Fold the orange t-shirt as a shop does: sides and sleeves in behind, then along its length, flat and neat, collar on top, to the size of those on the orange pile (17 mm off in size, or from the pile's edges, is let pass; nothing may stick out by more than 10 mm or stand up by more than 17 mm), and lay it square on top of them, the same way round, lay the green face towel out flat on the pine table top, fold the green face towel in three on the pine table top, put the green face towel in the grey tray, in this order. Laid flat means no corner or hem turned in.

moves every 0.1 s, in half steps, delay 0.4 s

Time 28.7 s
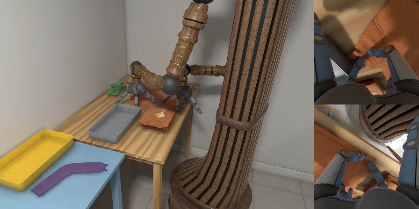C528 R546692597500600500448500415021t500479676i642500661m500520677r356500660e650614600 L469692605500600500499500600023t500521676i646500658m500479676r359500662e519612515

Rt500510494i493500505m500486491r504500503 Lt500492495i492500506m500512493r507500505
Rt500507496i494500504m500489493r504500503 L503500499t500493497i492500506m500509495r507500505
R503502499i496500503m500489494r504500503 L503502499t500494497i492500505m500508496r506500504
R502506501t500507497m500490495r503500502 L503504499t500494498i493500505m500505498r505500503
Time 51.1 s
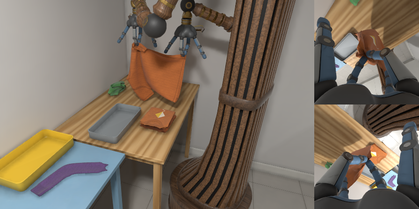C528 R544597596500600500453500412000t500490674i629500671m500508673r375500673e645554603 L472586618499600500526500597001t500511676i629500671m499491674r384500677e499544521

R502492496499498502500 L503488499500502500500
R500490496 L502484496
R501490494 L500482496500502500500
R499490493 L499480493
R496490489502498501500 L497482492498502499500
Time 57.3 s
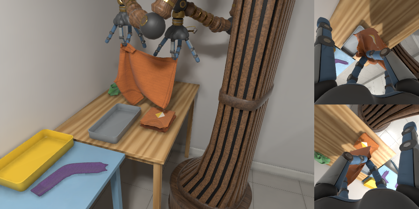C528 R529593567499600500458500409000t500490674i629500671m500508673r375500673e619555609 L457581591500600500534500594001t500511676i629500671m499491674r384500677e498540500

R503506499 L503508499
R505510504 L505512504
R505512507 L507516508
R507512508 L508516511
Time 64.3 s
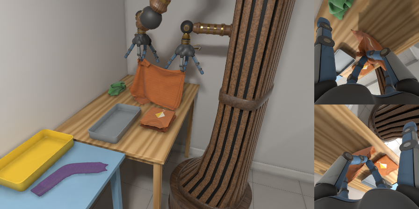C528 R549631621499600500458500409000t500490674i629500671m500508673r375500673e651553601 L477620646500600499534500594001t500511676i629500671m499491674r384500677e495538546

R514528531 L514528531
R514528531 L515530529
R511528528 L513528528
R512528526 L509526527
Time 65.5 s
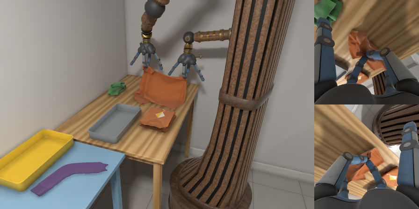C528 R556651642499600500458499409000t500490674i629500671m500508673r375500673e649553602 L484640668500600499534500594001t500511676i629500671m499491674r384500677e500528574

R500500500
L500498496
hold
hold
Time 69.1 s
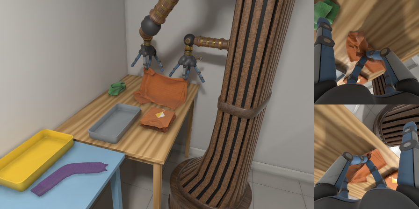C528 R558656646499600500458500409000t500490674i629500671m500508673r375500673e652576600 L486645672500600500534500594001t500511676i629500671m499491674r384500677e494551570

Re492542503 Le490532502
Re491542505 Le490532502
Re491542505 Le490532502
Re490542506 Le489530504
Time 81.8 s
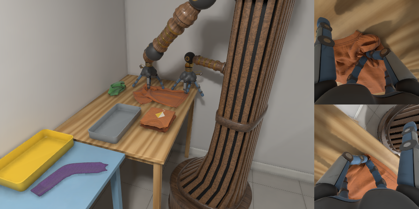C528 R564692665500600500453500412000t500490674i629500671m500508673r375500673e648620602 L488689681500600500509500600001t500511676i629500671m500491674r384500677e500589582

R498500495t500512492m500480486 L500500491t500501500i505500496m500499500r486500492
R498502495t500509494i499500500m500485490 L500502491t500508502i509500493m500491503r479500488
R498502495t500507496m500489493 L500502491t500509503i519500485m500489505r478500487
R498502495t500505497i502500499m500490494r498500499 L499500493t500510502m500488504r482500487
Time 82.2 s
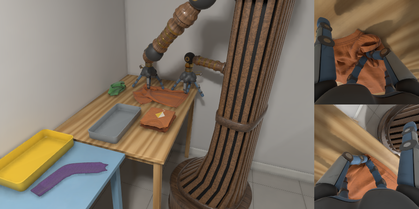C528 R564692664500600500453500412000t500490674i629500671m500508673r375500673e648619602 L488689680500600500509500600001t500511676i629500671m500491674r384500677e499590580

R499502493t500500501i509500494m500498499r490500493 L499500493i512500490
R499502493t500492504i513500490m500509504r486500489 L500500491t500505500m500494500
R499502493t500490505i509500493m500513506r489500492 L500500491m500496500
R499502493t500487505i509500492m500515506r490500492 L501500494t500504500m500495500
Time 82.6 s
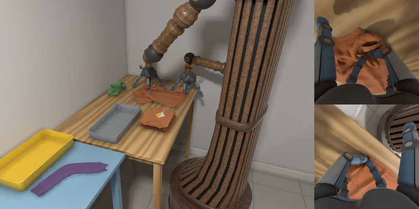C528 R564693663500600500453500412000t500489674i628500671m500508673r375500673e648619602 L488689679500600500509500600015t500518678i634500668m500484677r364500666e499591579

R498504495t500487505i507500494m500512504 L501502494
R498504495t500486504m500513504r495500496 L500504491t500505500m500495500
R500502496t500486504m500513504r495500496 L500502491
R500502496t500485504m499514504r495500496 L500502491t500505500m500495500
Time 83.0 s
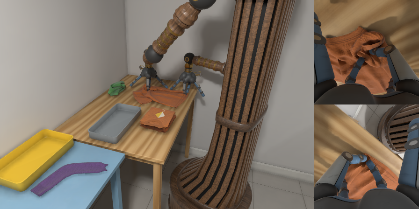C528 R563692662500600500453500412008t500487675i639500663m500514676r366500668e649619602 L488690677500600500509500600030t500525678i646500658m500476678r354500658e499592577

R501504494t500488503m499513503r495500496 L499502493
R500504496t500489503m499513503r495500495 L501502494t500505501m500495501
R502502496m500511503r496500496 L502502492t500505501
R502502496t500490503m500511503r496500496 L500502491t500507501m500495501
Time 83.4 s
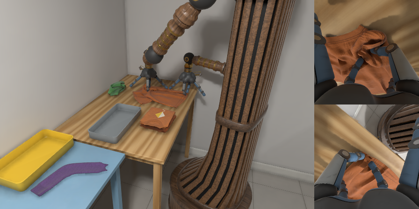C528 R563692662500600500453500412026t500476678i646500657m500522678r361500663e648619602 L487691676500600500509500600040t500530678i646500658m500471678r354500658e499593576

R500504496t500496501m500504501r496500496 L500502491m500495500
R501504494t500496501m500504501r497500497 L502502492t500508500m500493500
R501502494t500499500m500501500 L501502494m501493500
R500502496t500501500m500501500r497500497 L499500493t500509501m501491501
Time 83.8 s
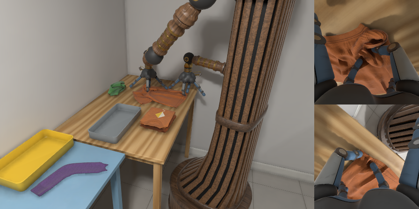C528 R562692661500600500453500412041t500469679i646500657m500530679r358500661e649619602 L487691675500600500509500600048t500534679i646500658m500467679r354500658e499593575

R500502496m501500500r497500497 L500500491
R499502493t500499499m501502500r497500497 L500502491t500508501m500491500
Rm500503500r497500497 L500500491t500507501m500493500
R500502496t500496500m500505501r497500497 L500500491t500508501m500491500
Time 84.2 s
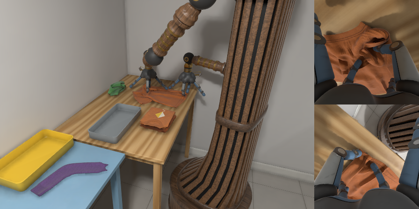C528 R562692660500600500453500412047t500466679i646500657m500533679r359500662e649619602 L487691674500600500509500600060t500540678i646500658m500461678r354500658e499594574

R498502495m500506501 L502502492t500506501m500498501
Rt500495501m500508502 L502502492t500508500m500499500
R500502496t500495501 L500502491t500503500
R500502496m500507501r494500495 Lt500495499i498500502m500505498r501500501
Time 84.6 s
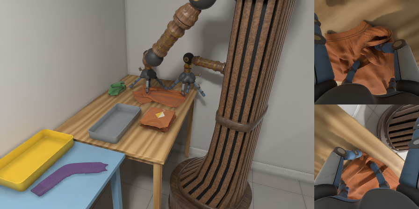C528 R561692659500600500453500412046t500467678i646500657m500532678r361500664e649619602 L487691673500600500509500600075t500547679i646500658m500453678r354500658e499595572

L500500496t500489498i495500504m500510497r505500504
Lt500486497i492500506m500515496r508500507
Rt500498500m500503501r493500493 Li492500506r508500507
Rt500504499i497500502m500494499r495500496 Lt500495500i492500506m500505500r508500506
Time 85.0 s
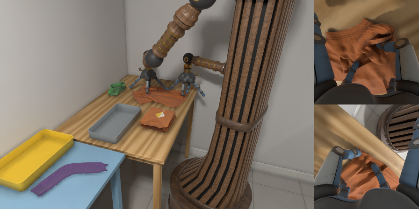C528 R561692659500600500453500412053t500463678i646500657m500536678r363500665e649619602 L487691671500600500509500600083t500553678i646500658m500450679r354500658e499596570

Rt500509497i493500506m500487496r499500499 Lt500499501i492500506m500499501r508500506
Rt500513495i492500506m500481492r504500503 Lt500501502i492500505m500497502r506500504
Ri492500506m500486494r507500505 Li492500505m500497502
Rt500502500i492500506m500496500r506500505 Li496500502m500497502r499500499
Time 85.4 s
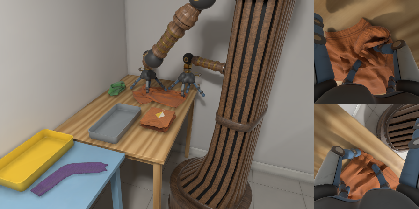C528 R561692659500600500453500412056t500462678i646500657m500539678r360500663e649619602 L487692671500600500509500600060t500541676i639500663m500462675r360500663e499596570

Rt500497503i492500505m500505504r503500502 L501500498t500501501i502500499
Rt500496503i492500505m500507504 Li507500496r497500498
Rt500498502i492500505m500505503r499500499 Li509500495m500499501r496500497
Rt500498501m500504502 Li508500495r495500496
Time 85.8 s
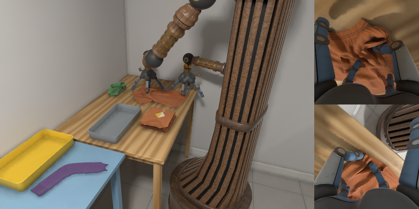C528 R561692659500600500453500412031t500473674i639500663m500524673r364500666e649619602 L487692671500600500509500600057t500539677i630500670m500463676r369500669e499596570

Rt500498502i501500500m500503502r498500498 Li505500496r494500496
Ri506500497m500503502r497500498 Li506500495r495500496
R501496498t500498501i508500495r496500497 L501496498i505500495r496500497
R501492498t500498501i508500495r495500496 L501490498r497500498e506504501
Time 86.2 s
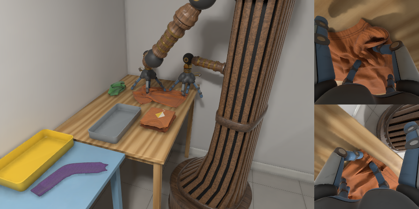C528 R561692659500600500453500412035t500472676i629500669m500526675r369500670e649619602 L487692671500600500509500600059t500539677i632500668m500461678r367500668e499596570

R501488498i507500495r495500496 L501486498t500501501i505500495m500499500r498500498
R501482498t500498501i511500491m500503501r489500491 L502482496t500502501i505500496m500498500r496500496
R499480497t500493501i506500495m500507501 L502478496t500508500m500493500r495500496
R499480497i505500496 L502476496t500509500m500491500r492500493
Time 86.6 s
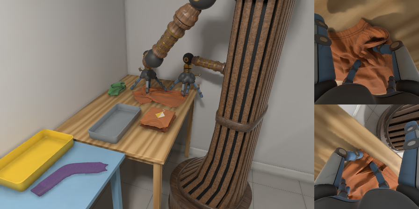C528 R561692659500600500453500412039t500471678i632500669m500529678r366500667e649619602 L487691671500600500509500600060t500539678i639500664m500460679r360500663e499596570

R501478498i505500496m500505500 L502474496t500507500i505500495r495500496
R501476498i504500496 L501472498
R501474498i503500497 L499470497500502500500
R501474498i503500497 L499466497500504500500i505500496
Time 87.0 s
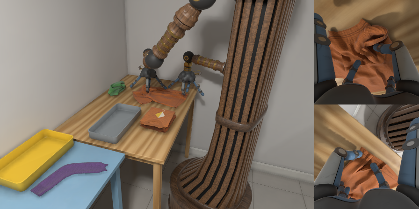C528 R561688659500600500453500412046t500467679i641500662m500532679r356500660e649620602 L487688671500600500509500600066t500542679i641500662m500458679r359500662e499597569

R503474499i504500496 L497462492500510500500i505500496
R505472498 L492460485500518500500
R508470497i505500496 L485456475500524500500e475494479
R512470497 L479454465498526499500
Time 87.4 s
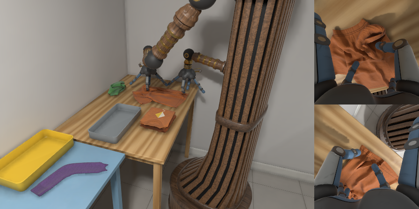C528 R561684659500600500453500412055t500463679i643500660m500537679r354500658e649620602 L487682671500600500509500600079t500549679i642500661m500451679r354500658e498597568

R515472496i503500497 L472454457498526499500
R518472495 L470454452498524499500
R520474496 L470458448500524500500
R520478496 L469462445500526500500e477502456
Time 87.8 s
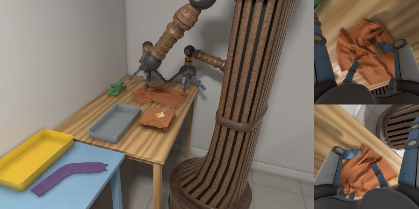C528 R562678659500600500453500412055t500463679i643500660m500537679r354500658e649619602 L486674669500600500520500598080t500549679i646500658m500450679r354500658e495597564

R517484497 L470470443498524499500e476500457
R517488497 L471476444498520499500e482500458
R517488497 L472480442498518499500
R517490497 L473480440498518499500
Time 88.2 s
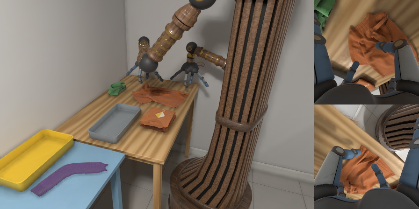C528 R565672658500600500453500412055t500463679i646500657m500537679r354500658e651619601 L479664660500600500538500592080t500549679i646500657m500450679r354500658e491599554

R517492497 L475482437498516499500
R515492496 L475484437498514499500e492504452
R515492496 L473486436498514499500e489502453
R517494497 L473488436497514501500e496502454
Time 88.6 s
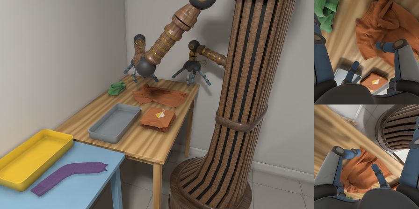C528 R569668658500600500453500412055t500463679i646500657m500537679r354500658e654618599 L472657646500600501556499583080t500549679i646500657m500450679r354500658e488600543

R517494497 L475490437497514501500e499502455
R515496496 L478492440498512499500e500502458
R514498498 L480494446498510499500e501502461
R513498500 L480496448498510499500e500500462
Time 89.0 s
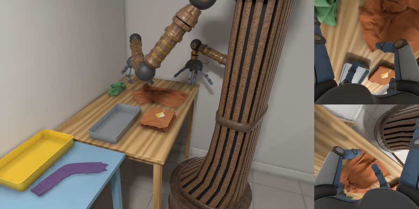C528 R573666657500600500453500412055t500463679i646500657m500537679r354500658e656618598 L466654632500600501566499575080t500549679i646500657m500450679r354500658e487602531

R512498499 L482498454498510499500
R510498498 L486498460498508499500
R507500499 L492498474
R504500500
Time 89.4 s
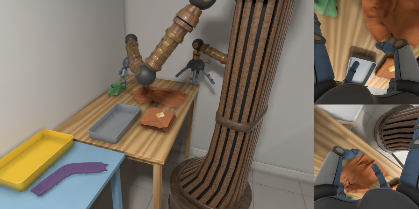C528 R576666657500600500453500412055t500463679i646500657m500537679r354500658e658617596 L461652619500600501573500569080t500549679i646500657m500450679r354500658e488603520

hold
hold
hold
hold
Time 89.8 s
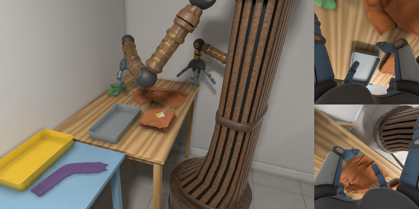C528 R578666657500600500453500412055t500463679i646500657m500537679r354500658e659616596 L457652610501600500577499564080t500549679i646500657m500450679r354500658e490604514

hold
hold
hold
R503502499 L502500501
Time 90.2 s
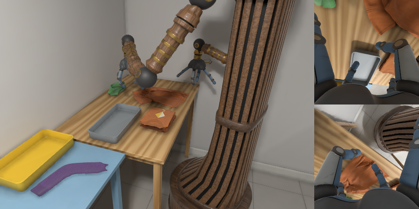C528 R578666657500600500453500412055t500463679i646500657m500537679r354500658e659616596 L457652610501600500576500564080t500549679i646500657m500450679r354500658e489604514

R503512499e496516500 L502512501e496512500
R503528499e496532500 L503528499e496528498
R501538498e497542501 L503538499e498540499
R501538498e496542503 L503538499e499540502
R502530501e496536503 L503530499e497532501
R502514501e496518503 Le497516501
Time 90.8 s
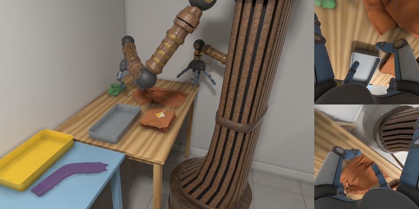C528 R578668657500600500453500412055t500463679i646500657m500537679r354500658e659617595 L457654610501600500576500564080t500549679i646500657m500450679r354500658e489605514

hold
hold
hold
hold
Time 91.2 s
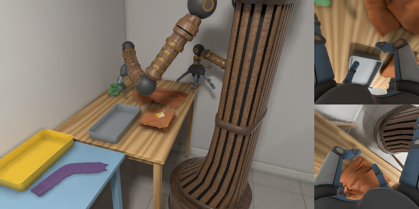C528 R578675657500600500453500412055t500463679i646500657m500537679r354500658e659626595 L457662610501600500576500564080t500549679i646500657m500450679r354500658e489613514

R497500496t500498500m500502500 L502500510t500498500m500502500
R495500493t500493500m500508500 L506500520500498500500t500495500m500504500
R491500491t500487500m500513500 L507500528502496501500m500504500
R489500490t500484500m500516500 L505500531501496503500t500499500i499500500
R487498489t500483500m500518500 L506500534499496502500t500495499i497500502m500508498r503500502
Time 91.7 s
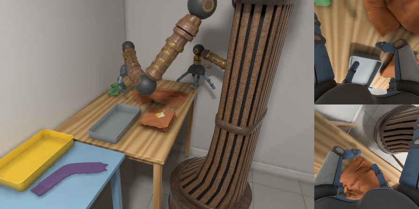C528 R578675657500600500453500412055t500463679i646500657m500537679r354500658e659626595 L457662610501600500576500564080t500549679i646500657m500450679r354500658e489613514

R487498489t500483500m500518500 L507498537500496500500t500499500i500500499m500501500r500500499
R486500487t500483500m500518500 L508500539502494501500t500495499i499500502m500506499r502500502
R485500486 L509500542502494501500t500502501i502500499m500498501r498500498e486488533
R485500486 L508500544502494501500e483486536
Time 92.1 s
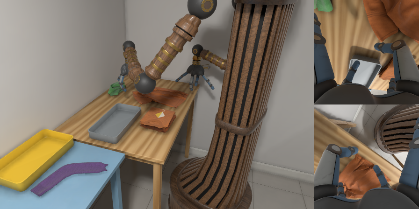C528 R575676655500600500453500412079t500450679i646500657m500549679r354500658e659626596 L458662616500600500575500566072t500545679i646500658m500454679r354500658e488613519

R483500485 L508502544502494501500i501500499
R483500485 L509504546502494501500
R483498485 L508502548502494501500
R481500484 L510502549502492501500
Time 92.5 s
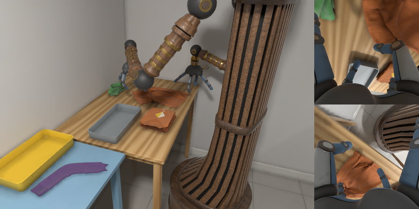C528 R572675653500600500453500412117t500431679i646500657m500568679r354500658e657627597 L459662624500600500572500569064t500542678i645500658m500458678r355500658e485611526

R481500484 L511504547501492503500
R481500484 L510504549501494503500e490482544
R479498483 L510504549502494501500e489480546
R477500482 L509506551502492501500e494480548
